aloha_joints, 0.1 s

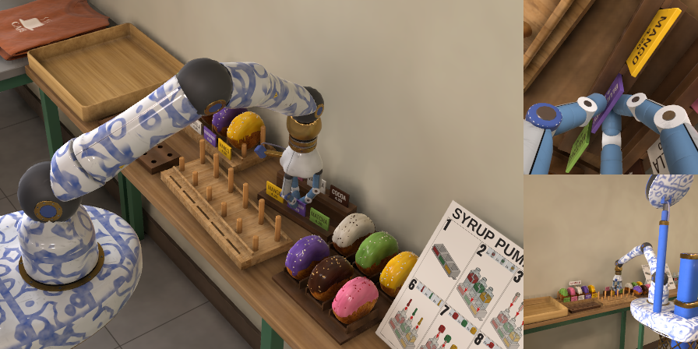R joints 29 50 34 85 -31 54 4, 592 -65 49, 1 1 -100, 99 17 1, 4, tips 0 -13 147, 9 5 147, -6 4 147. Torso joints 509. Base. Camera -319 -1092 1170, 49 62 -61, 80 -60 3
[0.508, 0.872, 0.595, 1.489, -0.547, 0.945, 0.073, 0.03, 0.000, -0.013, 0.147, 0.009, 0.005, 0.147, -0.006, 0.004, 0.147, 0.509, 0.000, 0.000, 0.000]

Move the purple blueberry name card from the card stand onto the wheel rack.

[0.507, 0.872, 0.595, 1.489, -0.548, 0.945, 0.073, 0.00, 0.000, -0.006, 0.144, 0.000, 0.000, 0.143, -0.001, 0.001, 0.142, 0.509, 0.000, 0.000, 0.000]
